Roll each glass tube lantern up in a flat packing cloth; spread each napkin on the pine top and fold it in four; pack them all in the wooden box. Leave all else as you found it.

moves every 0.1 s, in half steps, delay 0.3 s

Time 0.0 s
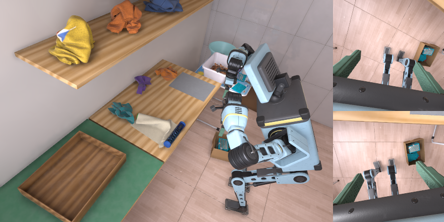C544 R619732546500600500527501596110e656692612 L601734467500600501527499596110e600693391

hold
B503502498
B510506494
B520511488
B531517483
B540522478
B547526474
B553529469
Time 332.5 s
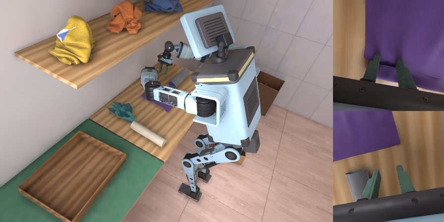C544 R516765632486596476414500551034e600725639 L492784583500600500586500449034e500711508

L478500470
L478500470
L477498472
L480494474
L484484481
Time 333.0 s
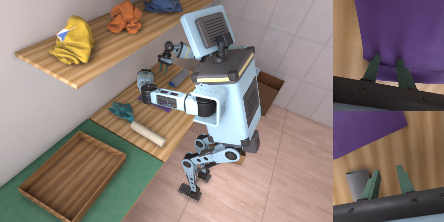C544 R516765632486596476414500551034e600725639 L486784575500600500586500449034e496711500

L487474487
L491464495e490474494
L496460500
L498466503
L499478502
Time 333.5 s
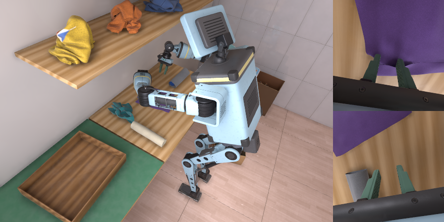C544 R516765632486596476414500551034e600725639 L481781569500600500586500449034e492709494

L500488500
L500496500
hold
hold
hold
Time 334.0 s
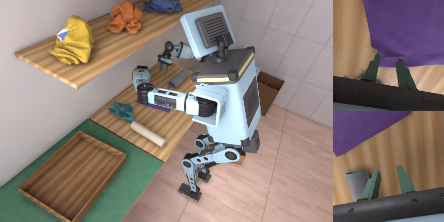C544 R516765632486596476414500551034e600725639 L480773569500600500586500449034e491705494

hold
R500502493501498498504 L505502499500500500505
R498506485504496498515 L512502496500498500516
R494512471507494497500 L520502493500494500500
R492516458509492496517 L530504492500490500515
R491518448512488496500 L538506490500488500500
R491522441513486494517 L544508489499488502516
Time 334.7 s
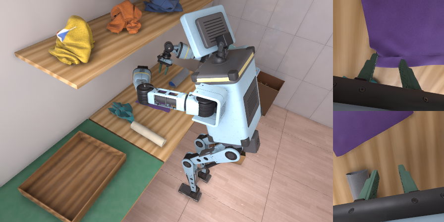C544 R516765630487597477413500550048e600725638 L482774569500600500586500450050e491705493

R490522438513486494500 L547506488500488500500
R489522440513488494516 L545506487500486500517
R489522437513488494500 L545506487500486500500e497498493
R489524440513486494512 L547508488500488500513e498500496
R492524446512488496500 L541508490500488500500
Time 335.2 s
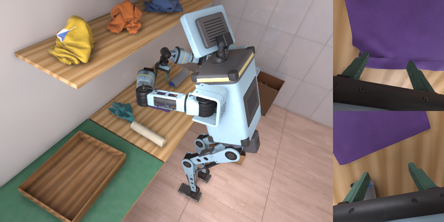C544 R514770616493599487409499541080e593728634 L492775566500600500591500459080e490707490

R492524455509490496504 L533512492500490500503
R494526468507492497500 L524516496500494500500
R497528482505496499500 L516520496498496499500
R499526490 L508520498
R499522497 L503518499
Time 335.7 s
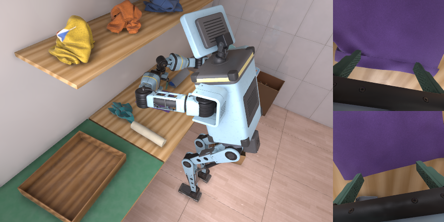C544 R511777601499600498405500530110e585730626 L503777563499600500595501470110e489708488

R500516500 L500514500
R500512500 L500510500
hold
hold
hold
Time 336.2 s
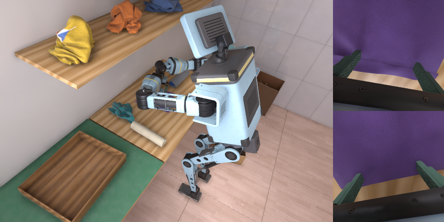C544 R511783599500600500404500528110e584732624 L505782563500600500596500472110e490711489

R500508500 L500508500
R500516500 L500514500
R501514498 L500510500
hold
hold
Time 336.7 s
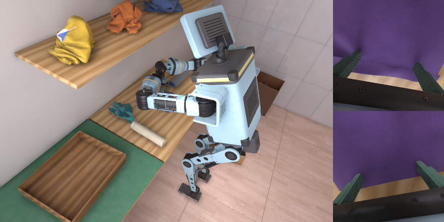C544 R511786599500600500404500528110e584733623 L506784563500600500596500472110e491712489

hold
L500502500
hold
L500502500
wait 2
L500502500
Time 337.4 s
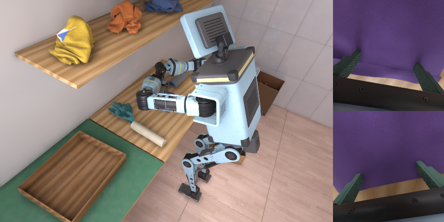C544 R511786599500600500404500528110e584733623 L505785563500600500596500472110e491712489

hold
L500504500
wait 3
R499504502 L500502500
R502506501
R505506503500502500500 L499502497500502500500
R509506505500504500500 L500502493500504500500
R515506507500506500500 L501502491500506500500
R516506508500506500500 L499502490500506500500
R518506509500506500500 L500502488500506500500
R517506510500506500500 L498502487500506500500
R517506510500508500500 L498502487500506500500
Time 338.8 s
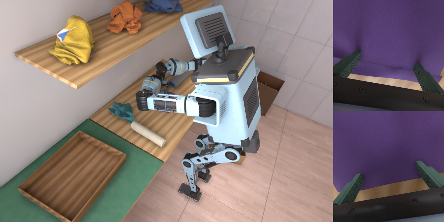C544 R513786599500600500405500531110e585734624 L506785561500600500595500469110e490712488

R519506511500508500500 L497502489498506499500
R519506511501508498500 L499502490498508499500
R519506511501508498500 L497502489500508500500
R517506510500506500500 L497502489500506500500
R512506507
